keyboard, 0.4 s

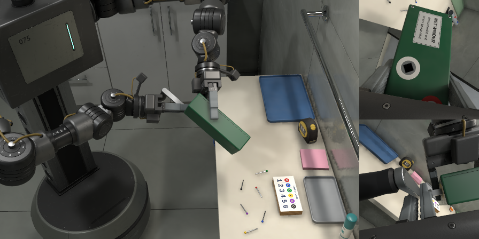R -33 775 869, 98 18 6, 18 -82 -55, 6. L 35 747 790, 1 56 -83, 19 -82 -55, 80. Camera 961, -5 68 73, 100 7 0

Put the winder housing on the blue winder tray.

R> d2 r8 s6 k1 e1 l1 x5 L> a1 f5 w3 l1 x10
